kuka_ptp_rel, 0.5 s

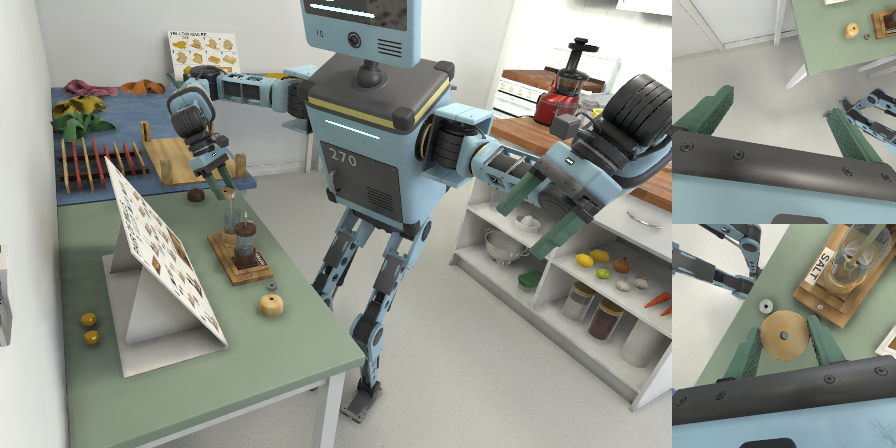R joints 116 75 -96 123 -66 72 -68, 366 -263 113, -19 46 -87, 93 36 -1, 52. L joints 117 67 -40 69 95 -115 -40, 497 527 390, 33 -39 -86, -76 -65 0, 110. Torso joints 403. Base. Camera 1127 622 678, -73 -48 -49, -60 80 11

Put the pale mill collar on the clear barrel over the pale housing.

R: PTP_REL {A1 5.30, A2 -12.31, A3 6.16, A4 -6.10, A5 5.12, A6 4.72, A7 9.58}
R: GRIP(42.4)
L: PTP_REL {A1 0.01, A2 0.01, A3 0.01, A4 0.10, A5 0.03, A6 -0.01, A7 0.09}
